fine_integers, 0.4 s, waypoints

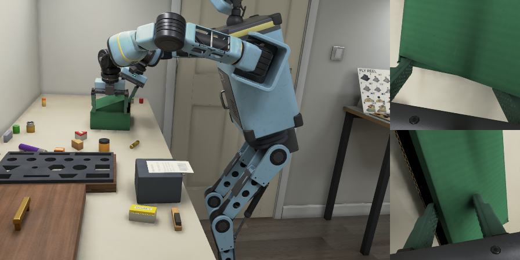R 534 -20 114, 40 4 -92, 91 6 40, 48. L 573 116 85, 1 -15 -99, -100 -7 0, 110. Base. Camera 397 1507 434, -12 -95 -28, -99 10 9
53362,-1959,11384,19394,20651,4452,4820,57262,11554,8537,22169,-20730,1677,10989,0,0,0

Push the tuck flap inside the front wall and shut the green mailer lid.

53164,-2069,10882,19440,20736,4192,4608,57264,11463,7334,22215,-20801,1676,11000,12,12,-1
